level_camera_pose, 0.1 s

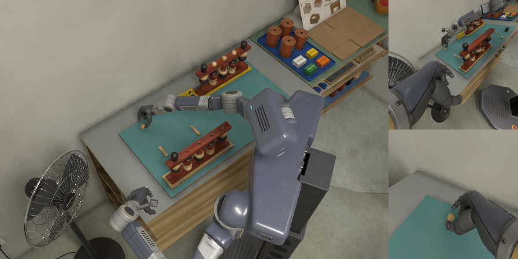R -251 1587 1149, -30 91 -27, -66 0 75, 21, tips 15 21 124, 16 72 125, 6 43 74, -10 40 66, -22 39 60. L -154 1375 613, 40 91 10, 22 1 -97, 35, tips 15 -13 124, 15 -82 125, 6 -43 74, -10 -40 66, -21 -39 60. Base. Camera 1650, 1 82 57, 100 -1 0
R437897537470591473434500575021t500500500i500500500m500500500r500500500l500500500 L461844403540591510522501403035t500500500i500500500m500500500r500500500l500500500 B500500500

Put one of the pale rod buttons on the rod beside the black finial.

R436898539469591474437500578021r500500499l501500500 L462844403540591510522501403035t500501500
